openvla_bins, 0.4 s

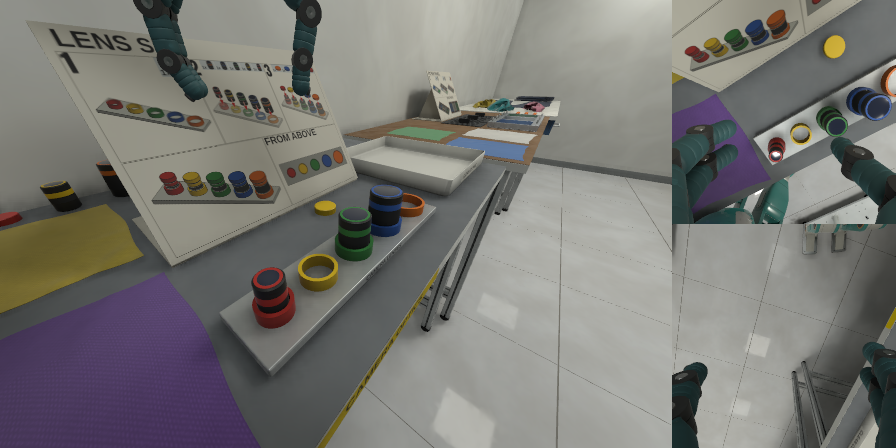R 382 -90 59, 0 84 54, -94 -18 29, 126, tips 0 -75 146, 12 74 147, -12 74 147. L -82 -137 215, 1 84 54, 96 -16 23, 79, tips 0 49 145, 12 -48 147, -12 -47 147. Base. Head 20 32. Camera 210, 0 -85 -53

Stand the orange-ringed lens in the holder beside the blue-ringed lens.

128 128 128 128 128 128 255 128 128 128 128 128 128 128 128 128 79 121 106 129 81 99 162 128 128 128 128 128 128 128 128 128 128 128 128 128 128
